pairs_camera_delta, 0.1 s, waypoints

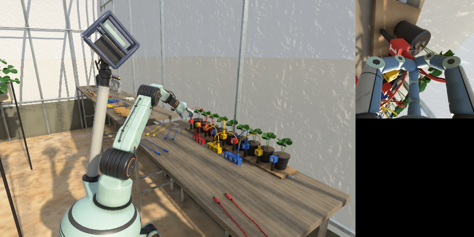R 100 -19 1553, 72 52 47, 59 -80 -2, 0, tips 0 -7 130, 8 2 135, -8 3 134. Base. Camera 561, -1 -95 -30

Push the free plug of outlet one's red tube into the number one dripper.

position x=+1 y=+2 z=+1 rotation rx=+0.0 ry=+0.4 rz=+0.3 grip=+16 thumb thumb_x=+0 thumb_y=+13 thumb_z=-11 index index_x=-25 index_y=-12 index_z=-26 middle middle_x=+25 middle_y=-12 middle_z=-26 | base forward=+0 left=+0 turn_left=+0.0
